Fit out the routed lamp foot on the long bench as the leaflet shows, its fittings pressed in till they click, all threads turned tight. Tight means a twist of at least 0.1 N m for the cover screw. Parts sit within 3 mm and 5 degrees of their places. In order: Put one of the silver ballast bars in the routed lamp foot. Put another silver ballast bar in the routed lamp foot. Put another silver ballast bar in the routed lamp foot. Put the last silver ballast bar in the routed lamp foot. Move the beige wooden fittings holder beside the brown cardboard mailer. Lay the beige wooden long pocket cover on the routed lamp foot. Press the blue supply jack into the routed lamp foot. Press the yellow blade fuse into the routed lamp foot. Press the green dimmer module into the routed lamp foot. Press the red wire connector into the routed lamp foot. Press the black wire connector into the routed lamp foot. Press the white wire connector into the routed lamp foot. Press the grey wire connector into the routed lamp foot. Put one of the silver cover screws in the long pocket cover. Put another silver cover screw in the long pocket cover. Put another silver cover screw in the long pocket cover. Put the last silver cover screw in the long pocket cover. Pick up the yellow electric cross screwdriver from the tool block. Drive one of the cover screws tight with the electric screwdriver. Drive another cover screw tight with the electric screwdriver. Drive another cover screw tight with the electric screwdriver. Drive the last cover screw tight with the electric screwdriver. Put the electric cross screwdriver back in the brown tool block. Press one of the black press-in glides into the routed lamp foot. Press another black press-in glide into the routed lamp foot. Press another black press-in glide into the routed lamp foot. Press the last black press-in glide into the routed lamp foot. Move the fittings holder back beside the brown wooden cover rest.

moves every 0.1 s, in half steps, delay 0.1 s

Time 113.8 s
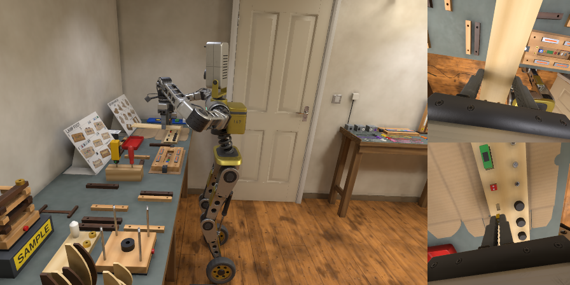C521 R419664759499600500599501515006e489595771 L443603570500600499506501600057e486578520

R510482405500434500500
R512494401499434498500e478496495 Le500502500
R513498403499436498500e470496493
R510498402500436500500e463500490
R513500403500436500500e457502487
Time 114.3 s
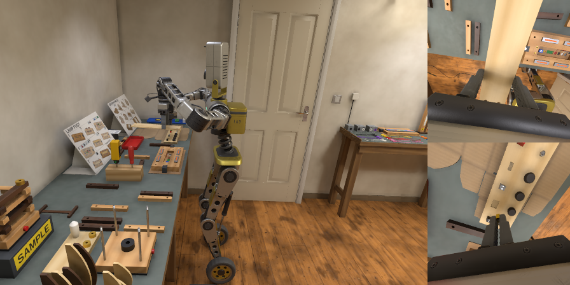C521 R422660736500600500576500565006e484595770 L443603570500600499506501600057e486578520

R513500403499436498500
R513500403499434498500
R512500401498434501500
R512498401498436501500
R512498401500436500500
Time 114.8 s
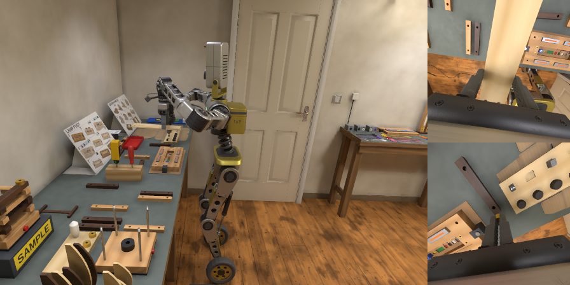C521 R425660709500600500524500597006e470596765 L443603570500600499506501600057e486578520

R511500404500436500500
R513500403499436498500e430498447
R513500403499436498500
R510498402500436500500
R512498401498436501500
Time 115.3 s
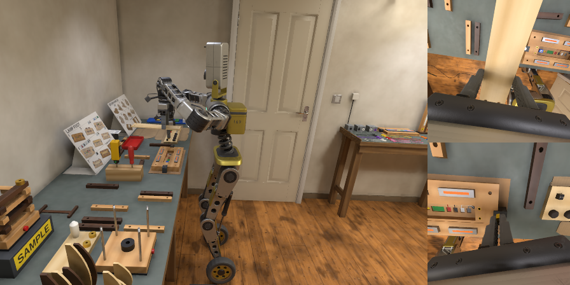C521 R429659680500600501459500591006e448597746 L443603569500600499506501600057e486578520

R513500403498434501500
R511500404500434500500
R510500402499436498500
R512500401497436499500
R513504403498436501500
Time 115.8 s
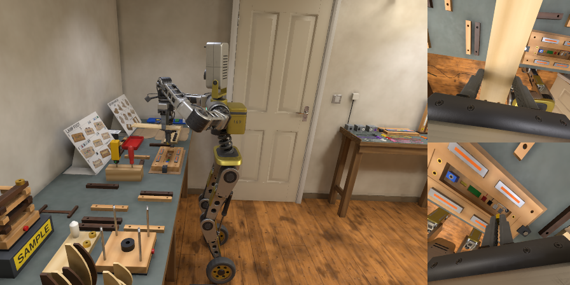C521 R432659654501600500414500551006e434598723 L443603569500600499506501600057e486578520

R513512406500436500500
R511526418500440500500
R509538438498450501500e493512439
R503554467498470501500
R501562490
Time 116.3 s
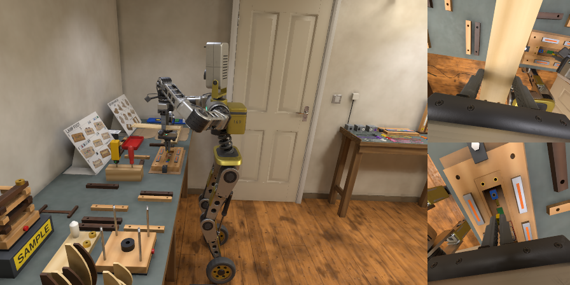C521 R435666632500600500400500500006e431602703 L443603569500600500506500600057e486578520

R500554500
R500538500
R500520500
hold
hold
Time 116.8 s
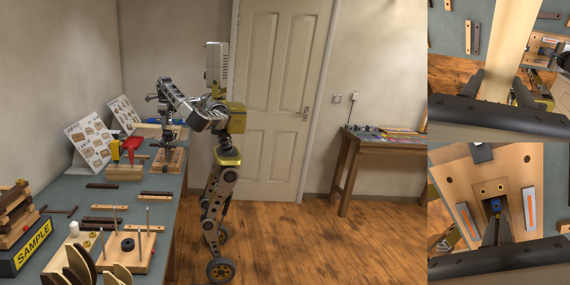C521 R435676632500600500400500499006e431607702 L443603569500600500506500600057e486578520

hold
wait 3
R498508501
R499518503
R501520502
R500516500
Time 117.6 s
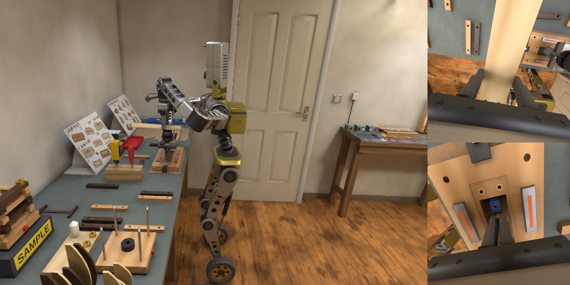C521 R435679632500600500400500499006e432608703 L443603569500600500506500600057e486578520

R499514498
R500516500
R500522500
R500528500
hold
